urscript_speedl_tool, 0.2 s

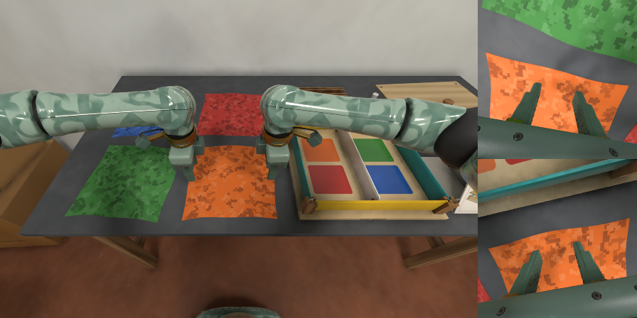R 88 460 330, 1 100 0, 1 0 -100, 46. L -129 459 325, 0 100 0, -2 0 100, 46. Base. Head 0 52. Camera 517, 0 79 62, 100 0 0

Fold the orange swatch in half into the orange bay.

speedl(in_tool([0.000, 0.002, 0.032, 0.00, 0.00, 0.00]), a=5) # right
rq_move(149) # right
speedl(in_tool([0.000, 0.002, 0.032, 0.00, 0.00, 0.00]), a=5) # left
rq_move(148) # left
set_base([0.000, 0.000, 0.00])
set_head([0.00, 0.00])
